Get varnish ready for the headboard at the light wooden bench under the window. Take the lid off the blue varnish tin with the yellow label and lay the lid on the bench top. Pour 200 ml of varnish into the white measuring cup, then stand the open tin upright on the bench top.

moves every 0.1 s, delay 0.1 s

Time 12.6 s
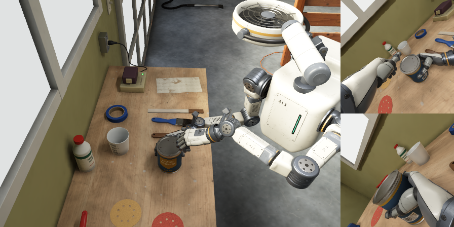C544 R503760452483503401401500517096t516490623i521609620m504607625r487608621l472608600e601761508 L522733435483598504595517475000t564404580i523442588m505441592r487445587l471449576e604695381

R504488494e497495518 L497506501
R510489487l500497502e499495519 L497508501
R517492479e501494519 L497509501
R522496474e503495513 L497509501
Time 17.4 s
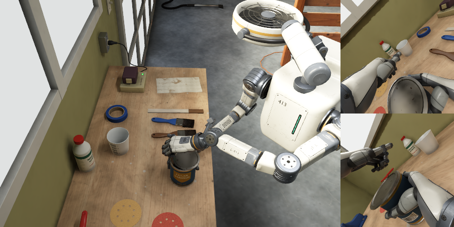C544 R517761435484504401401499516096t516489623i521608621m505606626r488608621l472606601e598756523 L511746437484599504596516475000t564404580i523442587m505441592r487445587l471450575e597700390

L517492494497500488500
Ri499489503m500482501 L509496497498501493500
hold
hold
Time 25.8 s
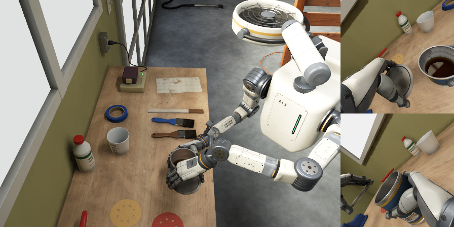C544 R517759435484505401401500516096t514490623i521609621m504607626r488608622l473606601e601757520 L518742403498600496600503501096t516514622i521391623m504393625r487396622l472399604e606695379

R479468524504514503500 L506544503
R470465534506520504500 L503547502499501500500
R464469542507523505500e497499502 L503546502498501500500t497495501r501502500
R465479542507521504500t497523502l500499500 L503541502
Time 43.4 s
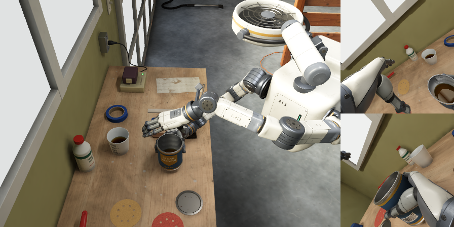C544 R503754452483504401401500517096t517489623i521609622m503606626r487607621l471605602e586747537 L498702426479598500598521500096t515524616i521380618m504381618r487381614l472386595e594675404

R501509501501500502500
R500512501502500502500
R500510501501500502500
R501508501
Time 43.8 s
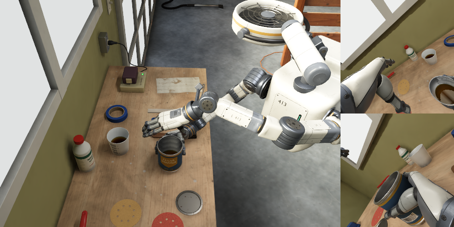C544 R503759453483505402401497517096t517489623i521609622m503606626r487607621l471605602e587748536 L498702426479598500598521500096t515524616i521380618m504381618r487381614l472386595e594675404

R501505500
R500503500t499527505i500488504m501488501r501497501
Rt500509502i500496501m500496500r500499500l500499500
Rt500499500i500501500m500501500r500501499l500501499
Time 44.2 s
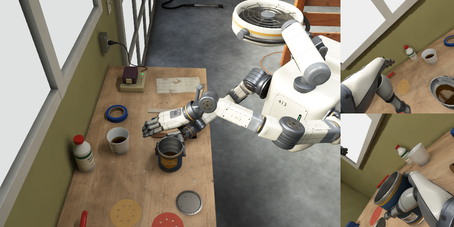C544 R503760453483504402401497517096t517487623i520610621m503607626r487608621l471605602e588749535 L498702426479598500598521500096t515524616i521380618m504381618r487381614l472386595e594675404

Rt499498499i500502498m500503498r500503498l501499500 Li500499498
Rt499497499i500505497m500505497r500504498l500505497 Li500499498
Rt499491495i500518486m500514490r500516490l498518485 Li501498498
Rt499481486i500516488m501516488r500513491l498519483
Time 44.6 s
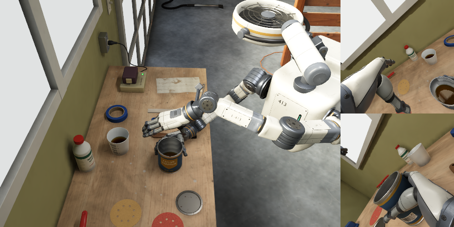C544 R503760453483505402401496517096t517481621i520618616m503614621r487614617l471610598e588749535 L498702426479598500598521500096t515524616i521382619m504381618r487381614l472386595e594675404

Rt500483487i501510492m501512491l500510491
Rt499493494i501499501r500505496l500503497
Rt496502500
Rt497502502
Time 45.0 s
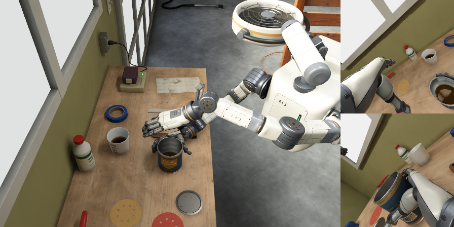C544 R503761453483505402401496517096t516466610i521626610m504625613r487624610l471621588e588749535 L498702426479598500598521500096t515524616i521382619m504381618r487381614l472386595e594675404

Rt500502501
hold
hold
R501499504
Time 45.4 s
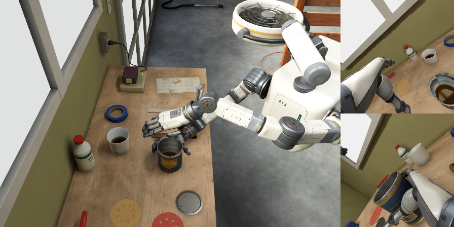C544 R503761453483505402401497517096t515468611i521625611m504626613r487626609l471622588e588749535 L498702426479598500598521500096t515524616i521382619m504381618r487381614l472386595e594675404

R502498510
R503497518
R504495525
R505492529
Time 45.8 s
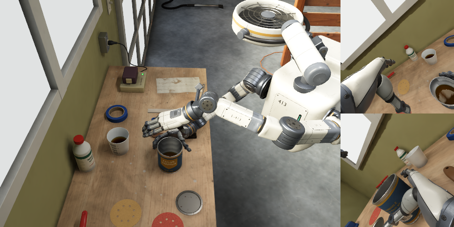C544 R504760459483505402402497517096t516469611i521625611m504626613r487626609l471622588e589747538 L498702426479598500598521500096t515524616i521382619m504381618r487381614l472386595e594675404

R505488530
R505479528
R504471526
R503466523
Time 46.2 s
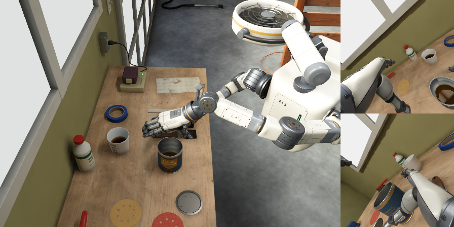C544 R506750473483505402402496517096t516469611i521625611m504626613r487626609l471622588e593735550 L498702426479598500598521500096t515524616i521382619m504381618r487381614l472386595e594675404

R503466520
R503474514
R502483509
R500491505
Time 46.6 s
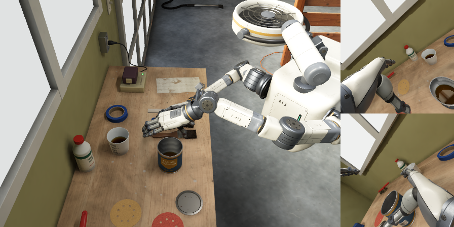C544 R508740479483505402401496517096t516469611i521625611m504626613r487626609l471622588e595726555 L498702426479598500598521500096t515524616i521382619m504381618r487381614l472386595e594675404

R500497502
hold
hold
Li500497497
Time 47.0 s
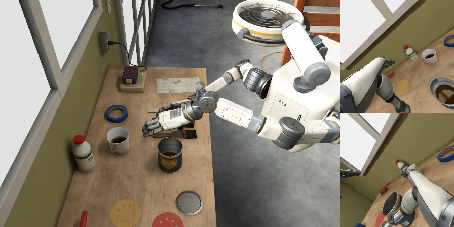C544 R508738480483505402401496517096t516469611i521625611m504626613r487626609l471622588e596724556 L498702426479598500598521500096t515524616i521382619m504381618r487381614l472386595e594675404

Li500497497
Li500497497
Li500496497
Li500496497
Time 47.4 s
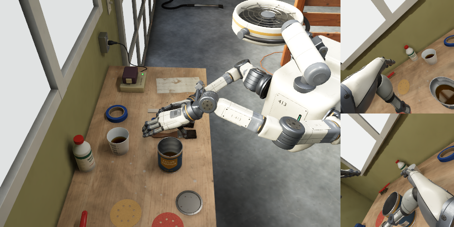C544 R508738480483505402401496517096t516469611i521625611m504626613r487626609l471622588e596724556 L498702426479598500598521500096t515524616i521382619m504381618r487381614l472386595e594675404

Li500496497
hold
hold
hold
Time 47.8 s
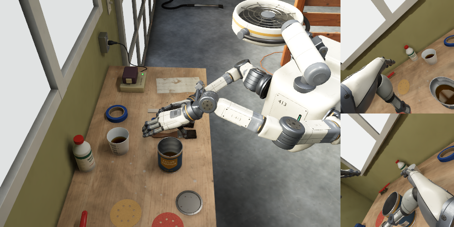C544 R508738480483505402401496517096t516469611i521625611m504626613r487626609l471622588e596724556 L498702426479598500598521500096t515524616i521382619m504381618r487381614l472386595e594675404

hold
hold
hold
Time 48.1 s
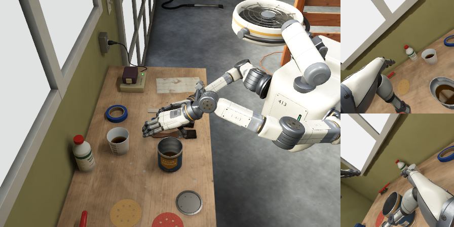C544 R508738480483505402401496517096t516469611i521625611m504626613r487626609l471622588e596724556 L498702426479598500598521500096t515524616i521382619m504381618r487381614l472386595e594675404

hold
hold
hold
hold
hold
hold
hold
hold
hold
hold
hold
hold
hold
hold
hold
hold
hold
hold
hold
hold
hold
Li500497497
Li500497497
Li500497497
Li500496497
hold
hold
Li501496497
hold
Li501497497
Li500497497
Li500497497
Li500496497
Li500496497
Li500496497
Li500496497
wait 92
Li500498498
Li500498498
done
